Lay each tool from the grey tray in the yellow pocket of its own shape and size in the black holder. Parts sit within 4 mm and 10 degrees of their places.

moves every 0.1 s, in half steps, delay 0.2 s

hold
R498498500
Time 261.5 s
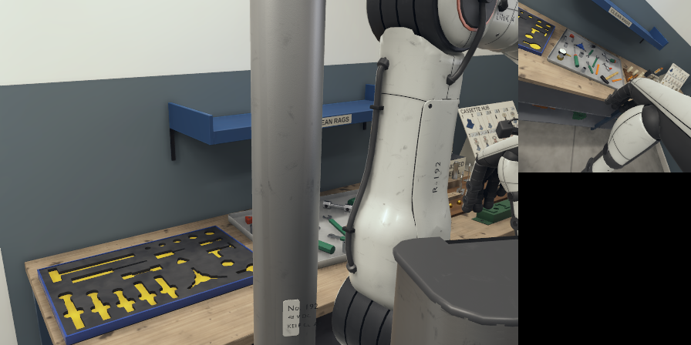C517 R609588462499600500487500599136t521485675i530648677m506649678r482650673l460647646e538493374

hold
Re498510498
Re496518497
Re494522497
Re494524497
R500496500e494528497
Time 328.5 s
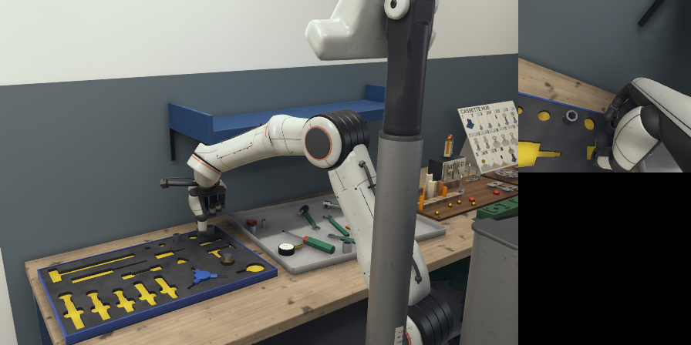C517 R455642577500600508484492598016t524540655i524592657m509562603r486557592l469555583e533549468

R592496545500512500500
R590496544500512500500
R591496547501512498500
R588498548501512498500
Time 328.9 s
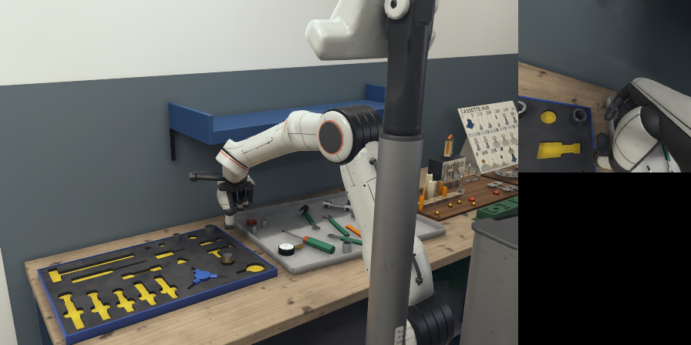C517 R477641587499600508494492599015t524540655i524593656m509562605r486557593l470555584e540547468

R585502549500512500500
R576504544500510500500
R557510534501508498500
R538514526501506498500
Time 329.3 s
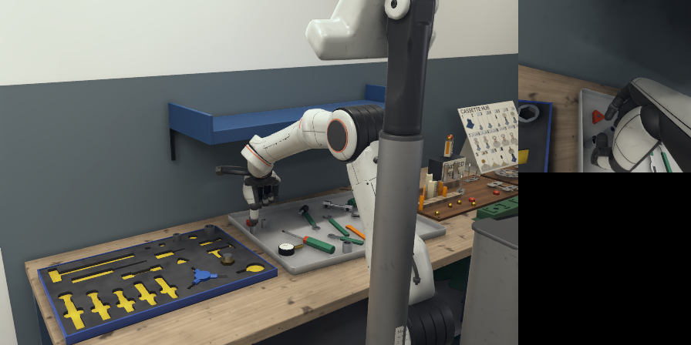C517 R496642598499600507503493600015t524540655i524593656m509562605r486557593l470555585e544547471

R518514514
R507508504501502498500
hold
hold
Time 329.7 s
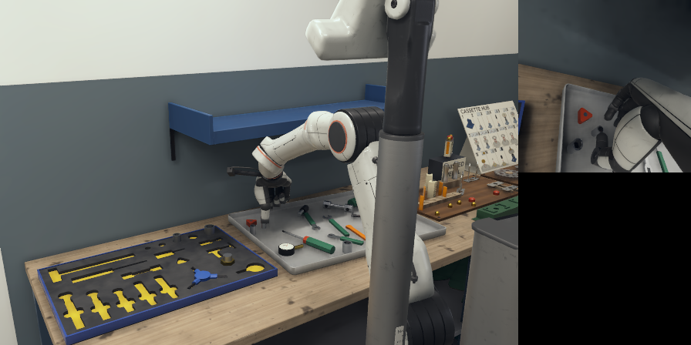C517 R503645603500600507506493600015t524540655i524593656m509562605r486557593l470555585e546549475

R501498498500500500500
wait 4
R501500498
R499500497
hold
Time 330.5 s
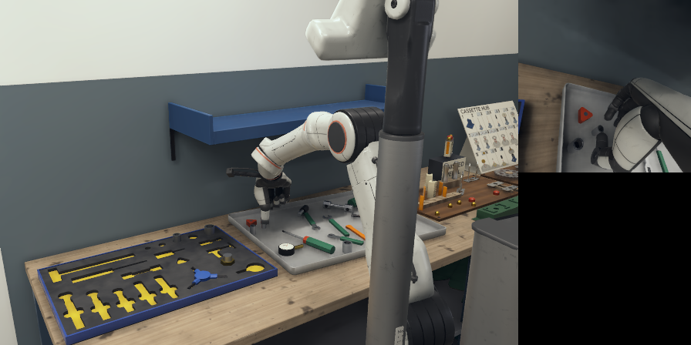C517 R503645603501600507506493600015t524540655i524593656m509562605r486557593l470555585e545549475

hold
hold
R502510501497500501500t500502500i500499500
R500522500493500501500t501506498i501495498m500500497r500500498l500501498
R500524500493500501500t500502499i500498499m500499500r499500500l500501500
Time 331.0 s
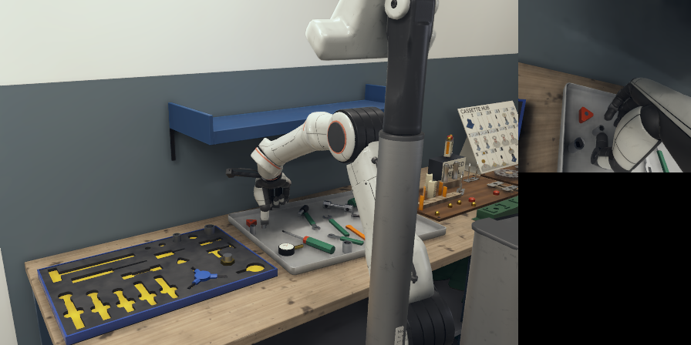C517 R503645603501600507506493600015t524540655i524593656m509562605r486557593l470555585e545549475

R500514500t501506498i501494498m500500498r500500498l500500498
R503504499t500498501i500500501m500500502r500500501l500499501
Rt500503499i500496499m500501498r500500498l501500499
Rt499497501i499503501m500500502r500500502l501500502
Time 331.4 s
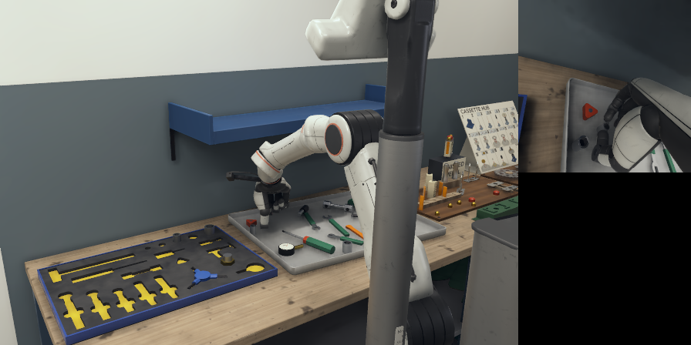C517 R502650603500600503506497600007t525546653i525588655m509561603r486557592l470556583e545551478

hold
Rt500501501i500499501l500500501
Rt500505501i500496501
Rt500506501
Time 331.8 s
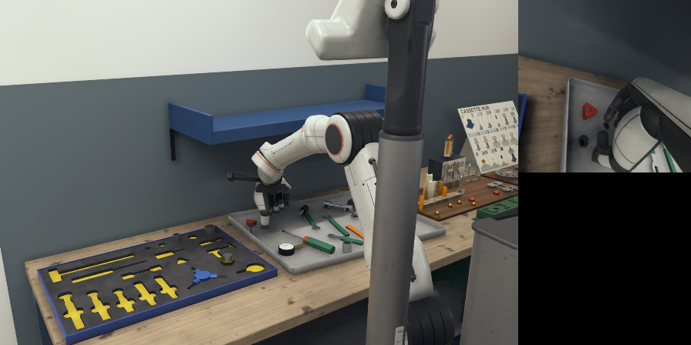C517 R503650603500600503506497600011t524544654i525590656m509561605r486557594l470555585e545551478

Rt500504500i501495500
Ri501495500
Rt500502500i501495500
Rt500498499i500499499
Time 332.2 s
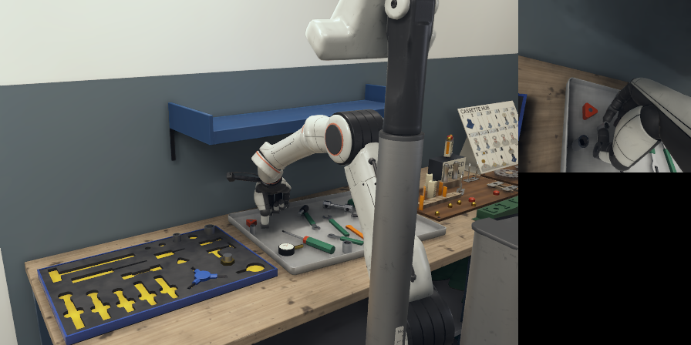C517 R503650603500600503506497600003t524549655i525586657m509561605r486557594l470556585e545551478

Rt500501498i500498498m500500498r500500498l500500499
Rt500504497i500496497m500499495r500500496l501500496
Rt501505498r500500496l501501496
Rt501505499i501495499m500500495r500500496l501501496
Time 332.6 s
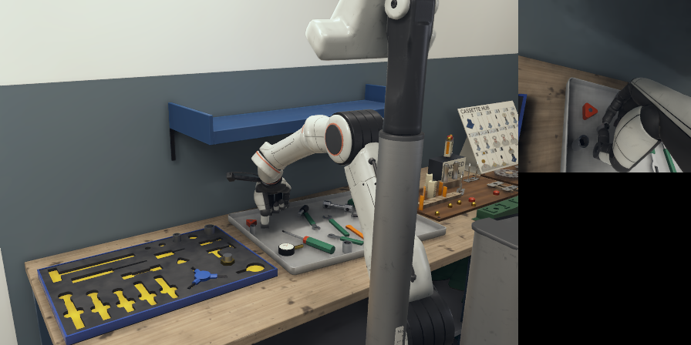C517 R503650603500600503506497600001t524549654i526583656m509561604r486557593l469556584e545551478

R501490498m500500495r500500496l501501496
R501484498i501495498m500500496r500501496
R501480498t501506498i501494497m500500496r500501496l500501497
R501482498m500500496r500501496l500501497
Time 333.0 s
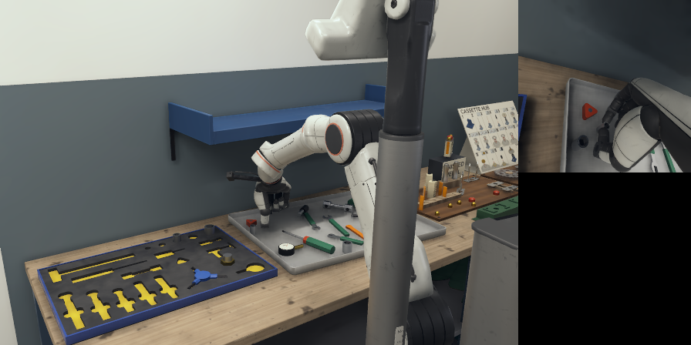C517 R503649603500600503506497600000t525550654i526582657m509561597r486557587l470557578e545551478

R500486500t500506498m500500496r499501496l500501497
Rm500501497r499501497l500501497
hold
Rm500502498r500502498l500501498
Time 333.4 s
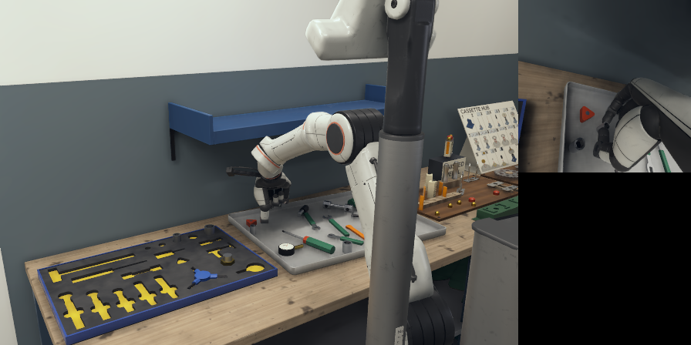C517 R502646603500600503506497600000t525551654i526582656m509561592r486558582l470558574e545550477

hold
hold
R492482485502496501500
R477468470504490502500
R450464456504482502500
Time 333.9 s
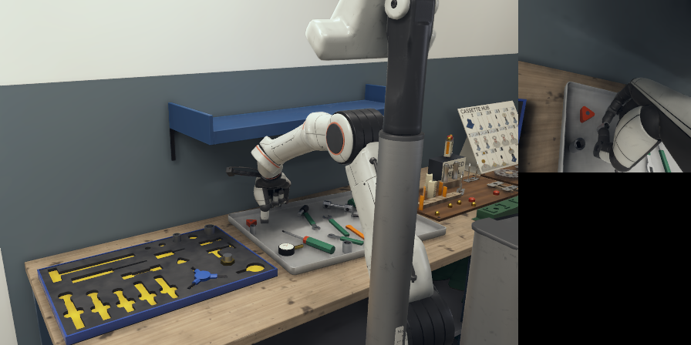C517 R502646602500600503506497600001t524551654i526582656m509563590r486560580l469560572e545550477

R427476449502476501500
R409484444502472501500
R408488443501472498500
R405492444500470500500
